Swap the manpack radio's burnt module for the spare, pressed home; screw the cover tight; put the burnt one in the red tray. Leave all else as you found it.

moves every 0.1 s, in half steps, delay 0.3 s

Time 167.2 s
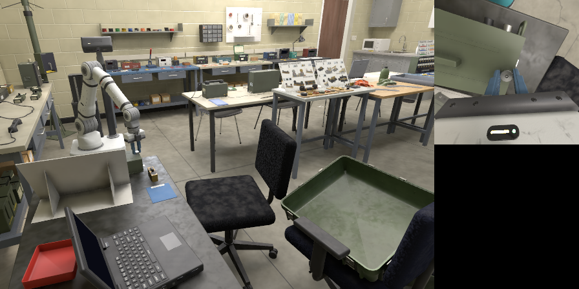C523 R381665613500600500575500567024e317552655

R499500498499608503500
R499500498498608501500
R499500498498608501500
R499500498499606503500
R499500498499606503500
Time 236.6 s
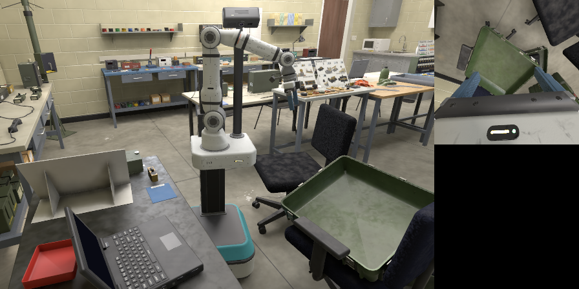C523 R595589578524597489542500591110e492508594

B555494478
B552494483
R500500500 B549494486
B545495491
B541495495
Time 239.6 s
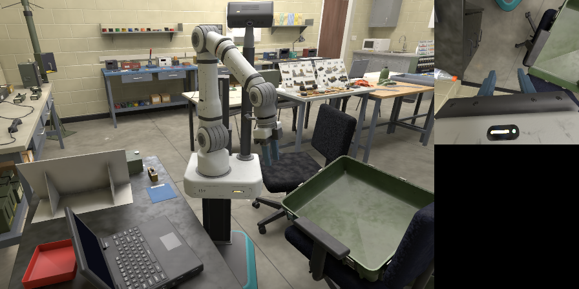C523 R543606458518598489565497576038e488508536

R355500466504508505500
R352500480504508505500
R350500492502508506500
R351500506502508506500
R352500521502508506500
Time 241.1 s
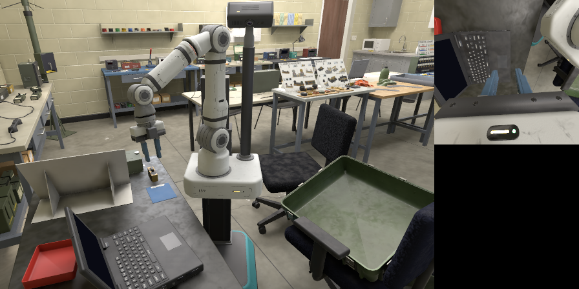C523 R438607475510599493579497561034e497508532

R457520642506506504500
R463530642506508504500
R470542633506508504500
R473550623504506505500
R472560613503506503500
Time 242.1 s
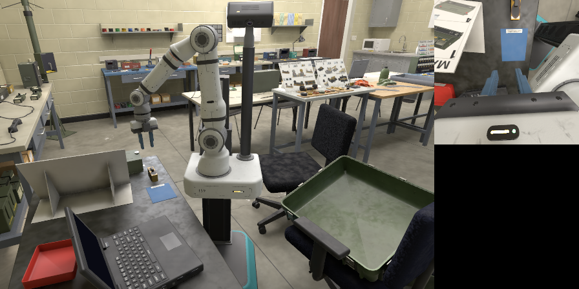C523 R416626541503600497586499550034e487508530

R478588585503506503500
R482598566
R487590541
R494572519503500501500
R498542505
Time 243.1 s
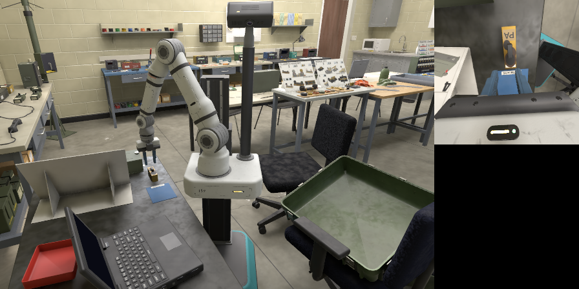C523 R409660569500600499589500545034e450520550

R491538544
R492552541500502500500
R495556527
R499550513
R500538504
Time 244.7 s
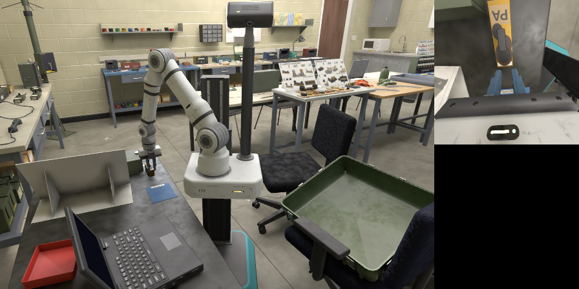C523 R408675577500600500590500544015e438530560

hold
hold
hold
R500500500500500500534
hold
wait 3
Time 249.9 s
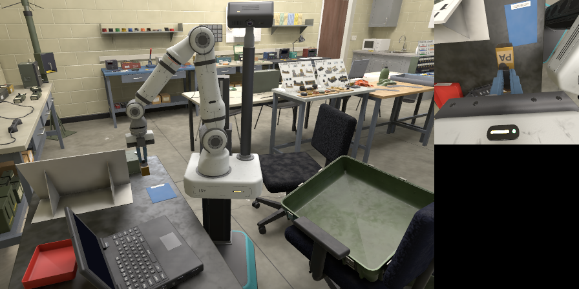C523 R415631511501600501593499537012e483508527

R383536420499504503500
R381536420499504503500
R382536422
R382536422498504501500
R383536422
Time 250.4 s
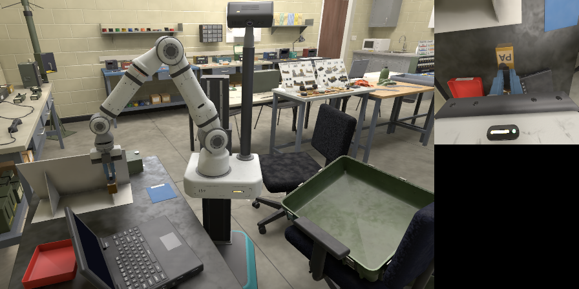C523 R386639489500600500594500534012e454517515

R383538420501504502500
R386540416501504502500
R395542411
R413546402498502501500
R433548399
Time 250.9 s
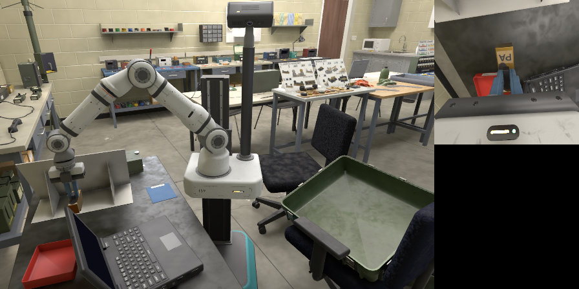C523 R357648469501600501595499531012e430535502

R458542409499502503500
R478532429
R492518460
R497508486
hold
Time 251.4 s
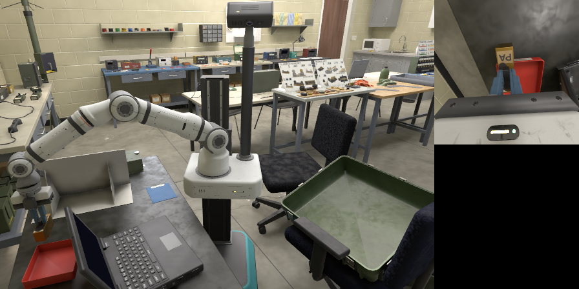C523 R339658445500600501596500529012e415561487

hold
R512502481
R526506461
R537508444
R537510444
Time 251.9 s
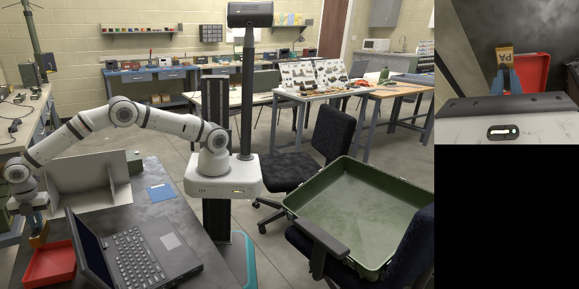C523 R339660442500600500596500529012e414565485

R529526457
R518542474
R507548489
R502540495
R502532499
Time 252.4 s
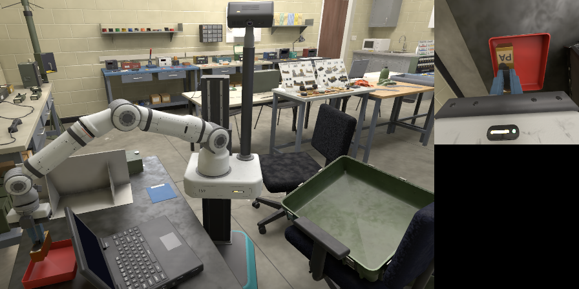C523 R347665429500600500596500529012e417567478

R500526500
R500514500
R501504502
hold
hold
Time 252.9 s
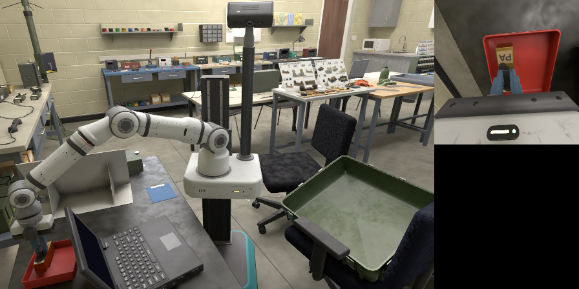C523 R348674428500600500596500529012e416573476

R500502500502500499539
hold
hold
hold
hold
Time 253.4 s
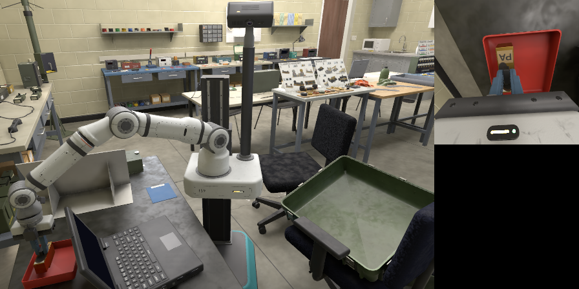C523 R348674428500600500596500529018e416573476

hold
hold
hold
R501486502
R499462503
R493436509
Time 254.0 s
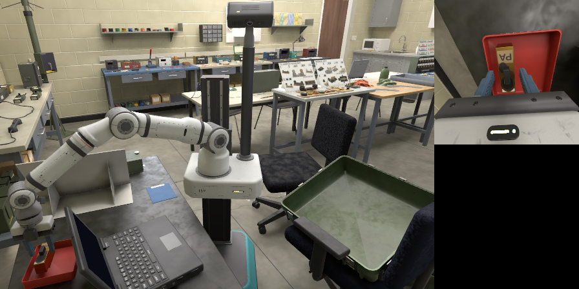C523 R348674428500600500596500529051e416573476

R482418520497500499500
R474402533
R471386543499498496500
R490376547499498496500
R518374549499496496500
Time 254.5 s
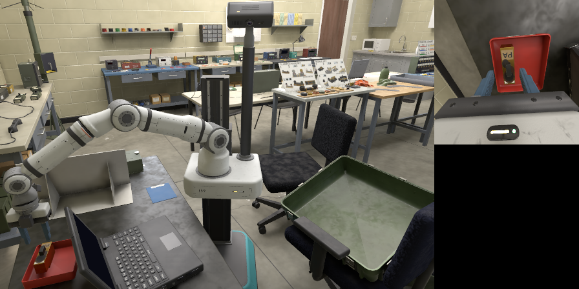C523 R345660431500600499596500529051e417567478

R550376548499492496500
R572384544499490496500
R591394539499490496500
R606404533497490497500
R619418526497490497500
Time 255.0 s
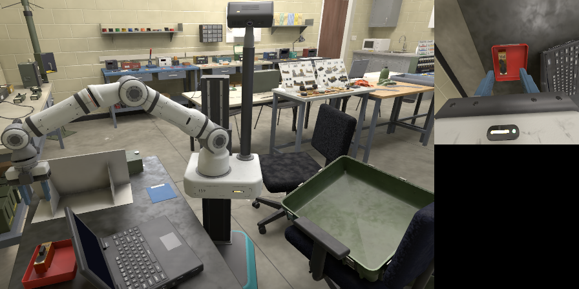C523 R349629443503600498594498534051e423548489

R630434518499490496500
R639448508499490496500
R643462500499490496500
R646474497498488494500
R647482493498488494500
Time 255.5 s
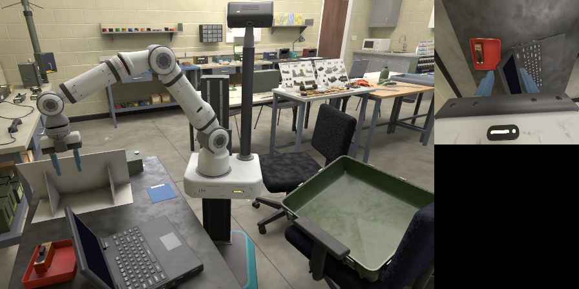C523 R379607450505600495591497542051e448523500

R648486490499490496500
R650486489499490496500
R648486492499490496500
R649486494496490495500
R649488494496490495500
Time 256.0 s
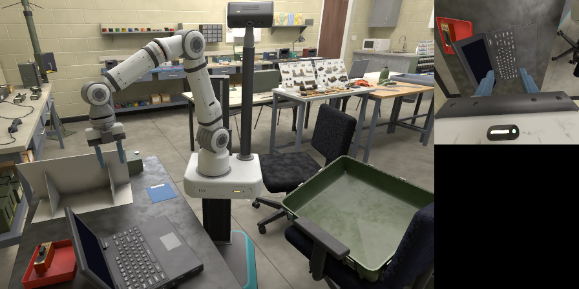C523 R416601448508600494586496550051e473511511

R648488496497490497500
R647488499499490496500
R647488501498490494500
R648488503496490495500
R649488505497490497500
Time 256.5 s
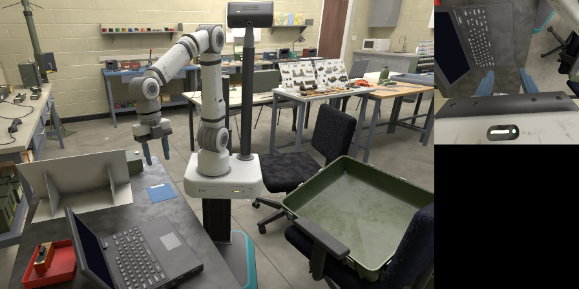C523 R455597447510599492581496558051e492508526

R648488509497490497500
R647490512496490495500
R647490516496490495500
R647490522497488497500
R645490529497488497500
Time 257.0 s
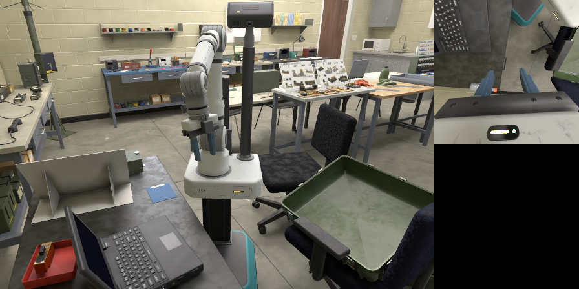C523 R493594448513599490576497565051e495508542

R644492538496490495500
R641492548496490495500
R638494555496490495500
R634494563498490494500
R631494571499490496500
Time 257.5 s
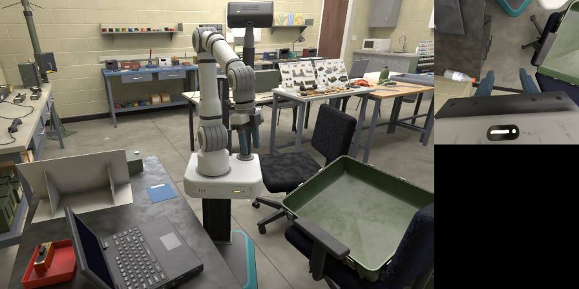C523 R531591456515598488570498572051e487509546

R625496579497488497500
R621498585497488497500
R618498588496490495500
R614498590497490497500
R600498580499492496500
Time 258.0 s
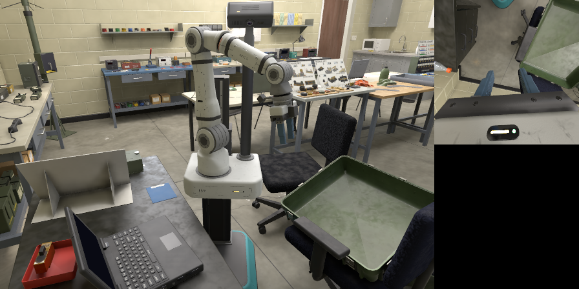C523 R564590475518597486562499578051e482509539

R579500563499494496500
R549500539
R524500519501496497500
hold
hold
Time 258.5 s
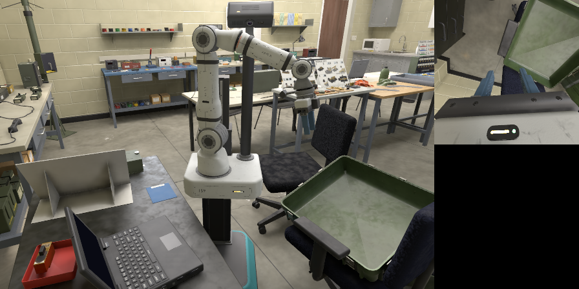C523 R588589494521597485557501582051e489508530

R501500502500500500500
hold
R500500500
B499500500
B496500501
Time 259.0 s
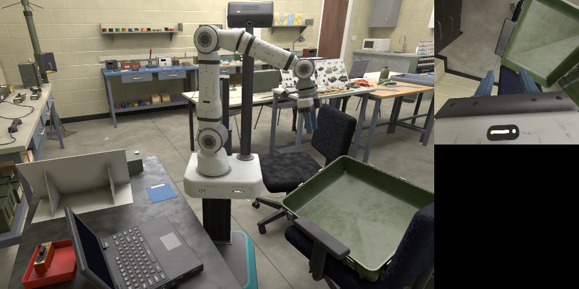C523 R590589495522597485556500583051e491508529

B492500503
B488500505
B484500508
B480500511
B476500514
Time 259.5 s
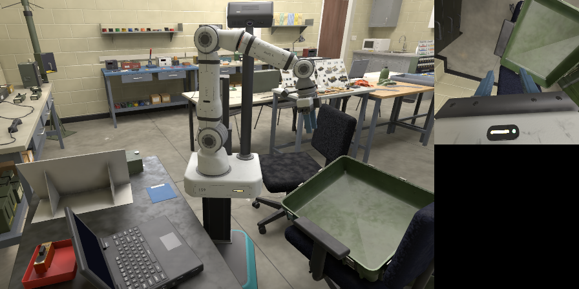C523 R590589498522597485556500583051e491508531

B472500516
B468499518
B464499519
B461499520
B457499521
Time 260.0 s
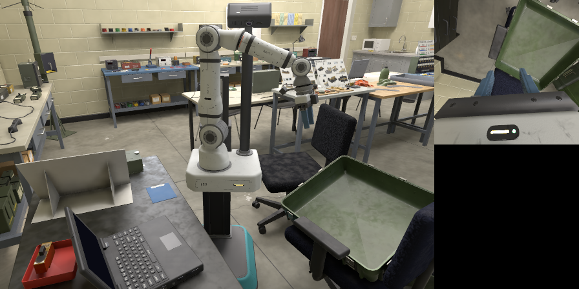C523 R592589512522597486554500584051e492508542

R501500502 B454498523
B451498524
B449498524
B447498525
B445497525
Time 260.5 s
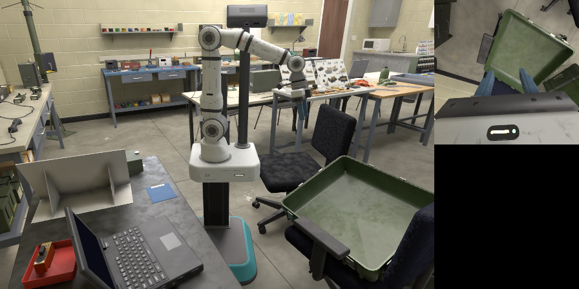C523 R594589540523597487550500587051e493508563

B444497524
B443497524
B441496524
B440496523
B439497521
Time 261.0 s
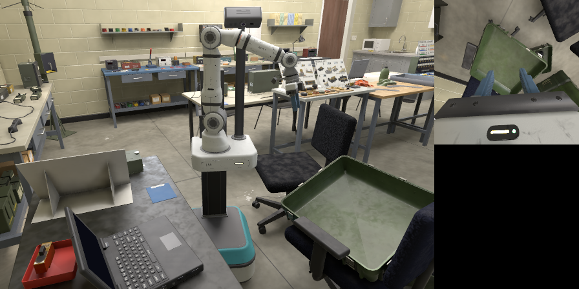C523 R595589575523597489543500590051e493508591

B440497520
B440496520
B440496519
R499500498 B441496515
R499500498 B442497514
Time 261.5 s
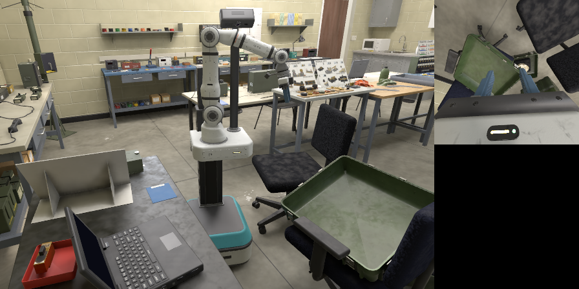C523 R594589616524597491535500594051e490508622

B444497513
B445496514
B447496514
B450496513
B453496512
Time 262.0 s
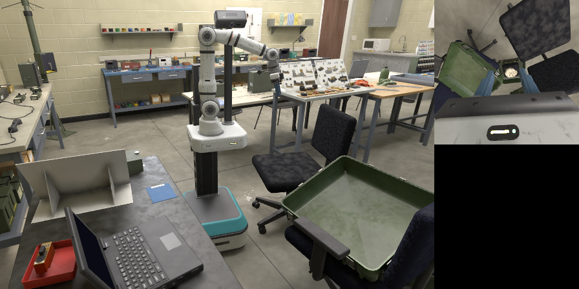C523 R589589653525597493528500596051e485508653

B456496511
B458496509
B462496508
B465496506
B469496505
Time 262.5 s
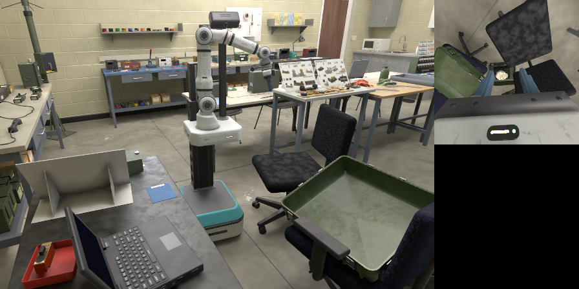C523 R583589685525597494522500598051e479508678

B472496502
B476496501
B480496499
B484495499
B488495499
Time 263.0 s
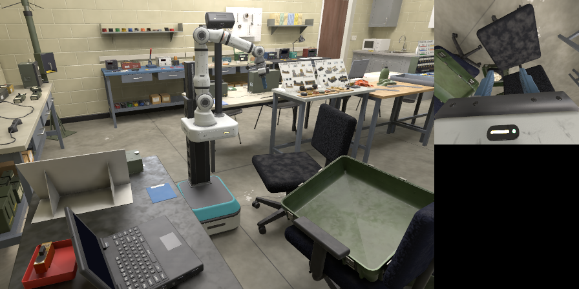C523 R578589706526597495518500598051e474508696

B492495500
hold
B498495496
B495495490
B491496480
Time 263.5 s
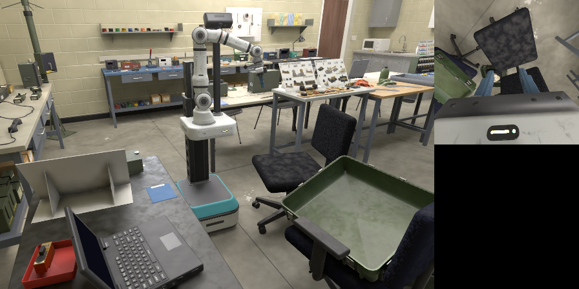C523 R576589713526597495517500598051e472508703

B487496467
R499500498 B482496454
R499500498 B478497441
R500500500500502500500 B474498426
B470499412
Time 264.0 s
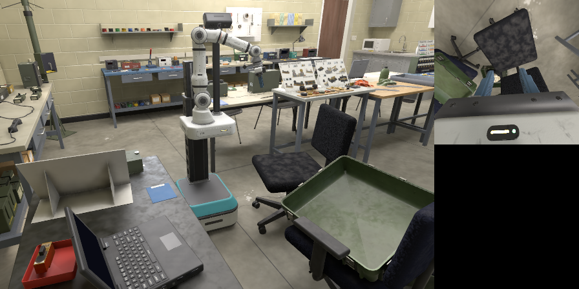C523 R574589714526597495519500598051e470508707

R499500498 B466501402
B463503394
B461504387
R499500496 B457507381
B454509378
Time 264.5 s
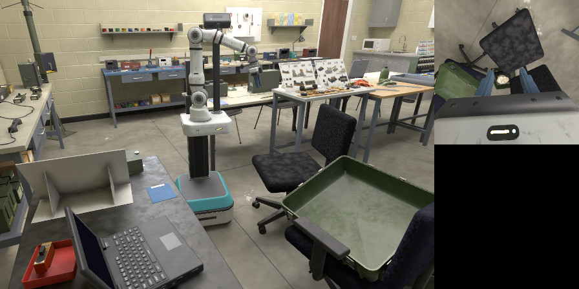C523 R568589712524597491535500594051e464508720

B453509376
B452510377
B449515380
B452512386
B455511391
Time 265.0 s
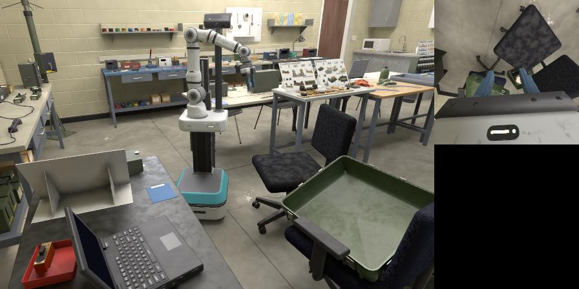C523 R553589703521597484562500579051e458508741

R489496493 B450519409
B451517419
B456509429
B456514432
R518504502 B457516429
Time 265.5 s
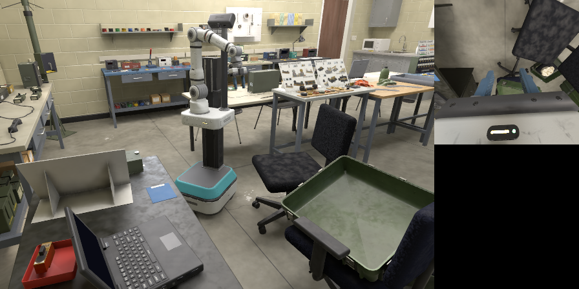C523 R537590698512597477587501550051e460508769

B461511432
B462514434
B465516437
B471513444
B475515451
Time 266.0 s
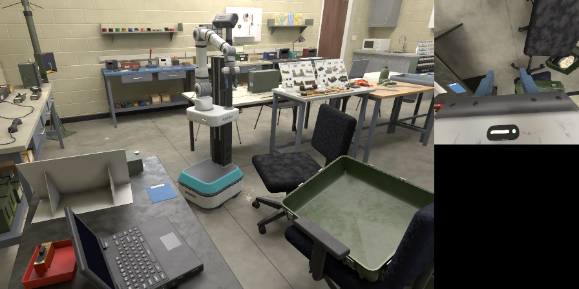C523 R521589703507596475597499525051e469508792

B479518462
B485516467
B487518477
R504500500 B491519487
B496518496
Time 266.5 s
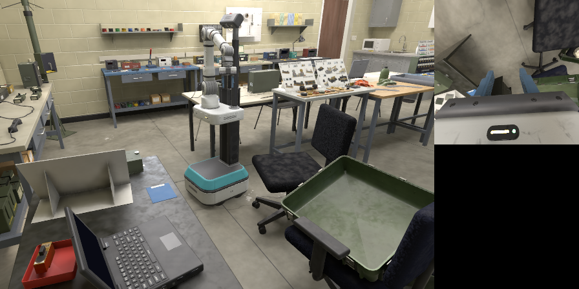C523 R515589708501597474600500505051e480508806

B499518501
R497500499500498500500 B497518504
B490518510
B481518520
B472517534
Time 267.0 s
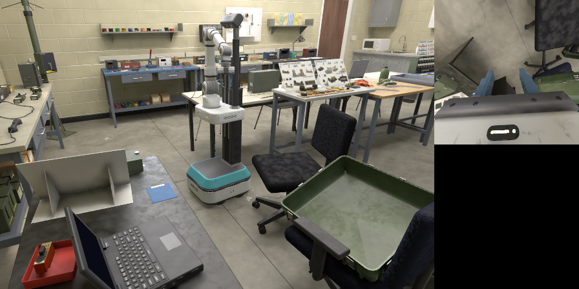C523 R513589710500597474600500502051e484508810

R505498502 B465515547
B459514560
R503500501 B454512569
B450510577
B448508582
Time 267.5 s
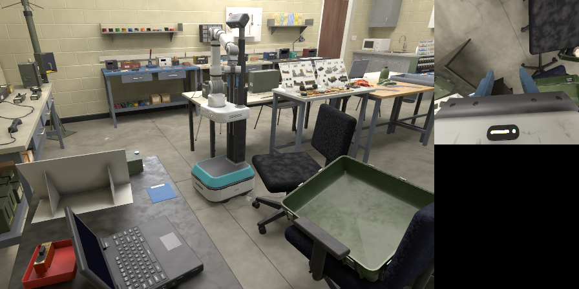C523 R527589718501597474600500503051e495508817

B448506584
B450505583
B454503580
B458501577
R500500500 B464499570
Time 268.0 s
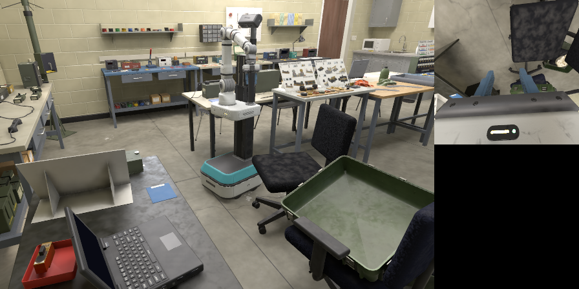C523 R562589737504597474599500515051e517508830

B471498559
B479497547
R497500497 B487496532
hold
hold
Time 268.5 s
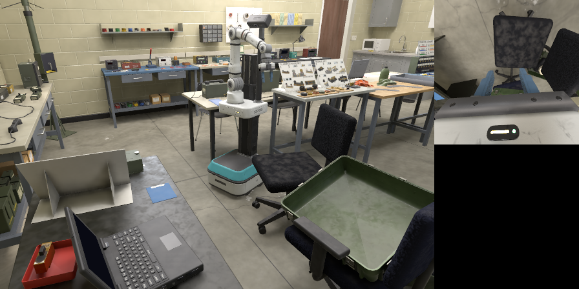C523 R592589755507597475596500530051e535508842

R497500497
R497500499
hold
hold
hold
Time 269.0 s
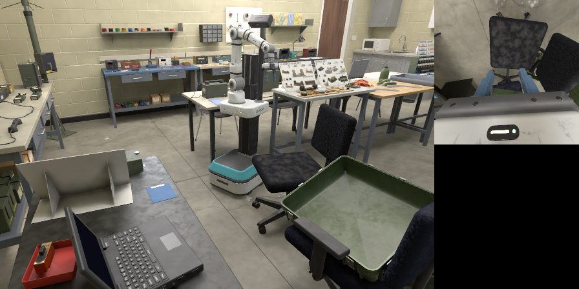C523 R597589757508597475594500533051e538508843

R529506498498502501540 B500500500
R560514495499502503540
R590524490499504503540
R605528489497506503540
R614530490497506503540
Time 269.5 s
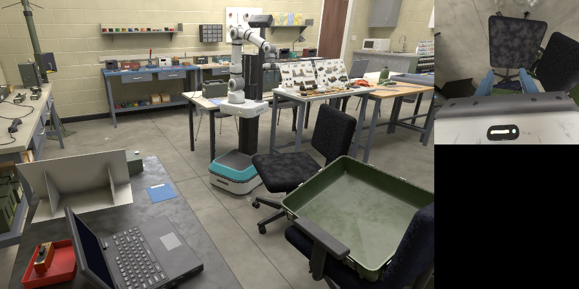C523 R600590757508596474595501532051e538508842

R616530491497504503540
R615530489496504501500
R615528489496506501500
R615528489496506501500
R615530489494506502500
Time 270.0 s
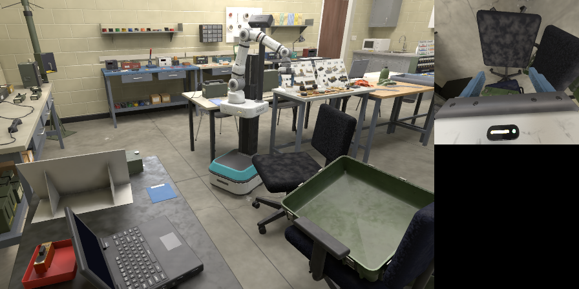C523 R629597754503596472596505528093e556510827

R615530489494504502500
R615528489496504501500
R617528488496506501500
R615528489496506501500
R615530489496504501500
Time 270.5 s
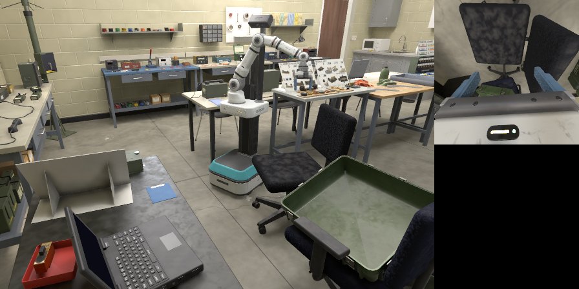C523 R659605752499595469597508523110e580520816

R615532489496504501500
R614538490494504502500
R605548489494504502500
R571574491
R533598492497502499500
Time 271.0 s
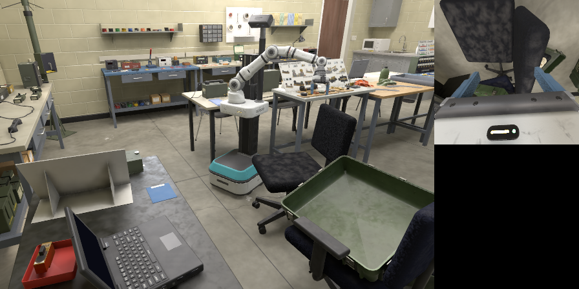C523 R689613749495594466598511518110e606541809

R507598495
R496586500
R493570498
R491556499
R495532498
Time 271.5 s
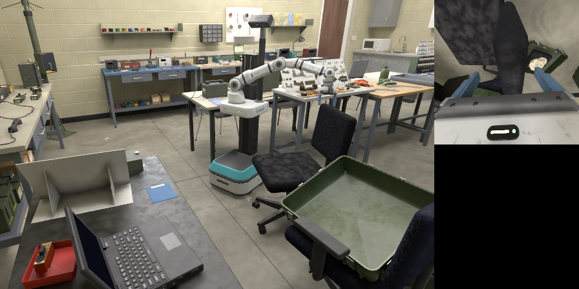C523 R702634748494593464598512515110e621563805

hold
hold
hold
R500500500500500500460
R500500500500500500460
R500500500500500500460
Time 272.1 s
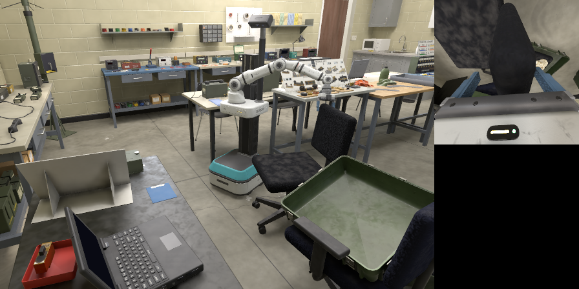C523 R701644747494593464598512515110e622565804

R498498501500500500460
R498498501500500500460
R500498500500500500460
R495498498501500502460
R492496495501500502460
R491496493498502501460
